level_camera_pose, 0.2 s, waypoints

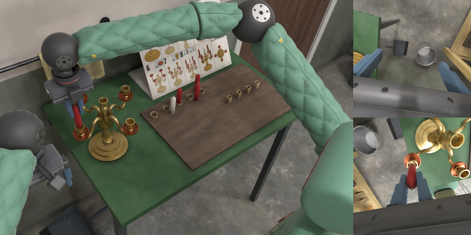R -230 743 689, 2 100 2, 82 -3 57, 18. L -247 722 413, 0 100 0, -79 0 -62, 110. Base. Camera 1019, 5 74 68, 100 -7 0
R443686422502600502582497557018 L438680353500600500421500438110 B500500500

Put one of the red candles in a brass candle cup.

R443686423502600502582497557009
